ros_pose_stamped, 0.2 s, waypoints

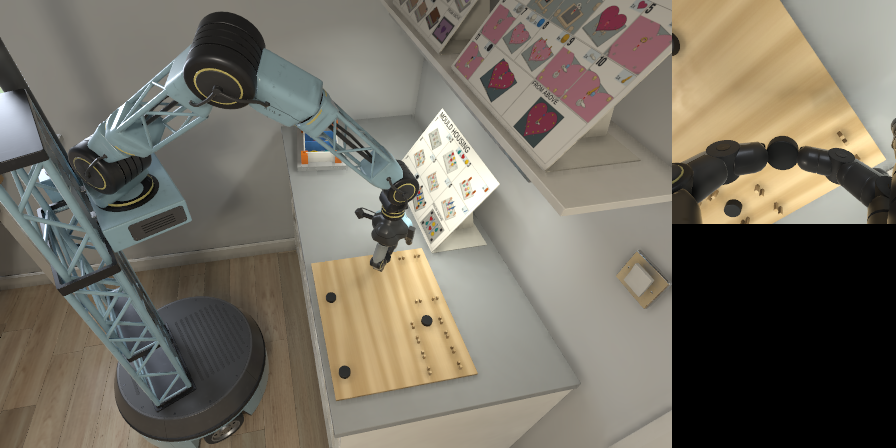R 590 -463 92, 0 -1 -100, 91 42 -1, 24, tips 0 -26 158, 30 107 171, 0 21 159, -30 99 174. Camera 50 -967 966, 41 57 -71, 82 -57 1
pose: {position: {x: 0.5896, y: -0.4626, z: 0.0919}, orientation: {x: 0.540, y: 0.842, z: -0.005, w: 0.002}}
gripper: {position: 0.0243}
thumb: {thumb_x: 0.0000, thumb_y: -0.0262, thumb_z: 0.1578}
index: {index_x: 0.0303, index_y: 0.1073, index_z: 0.1705}
middle: {middle_x: 0.0000, middle_y: 0.0213, middle_z: 0.1593}
ring: {ring_x: -0.0303, ring_y: 0.0990, ring_z: 0.1743}

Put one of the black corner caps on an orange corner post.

pose: {position: {x: 0.6654, y: -0.2957, z: 0.0968}, orientation: {x: 0.630, y: 0.777, z: 0.001, w: 0.000}}
gripper: {position: 0.0103}
thumb: {thumb_x: 0.0000, thumb_y: -0.0226, thumb_z: 0.1561}
index: {index_x: 0.0303, index_y: 0.1015, index_z: 0.1740}
middle: {middle_x: 0.0000, middle_y: 0.0154, middle_z: 0.1570}
ring: {ring_x: -0.0303, ring_y: 0.0955, ring_z: 0.1758}
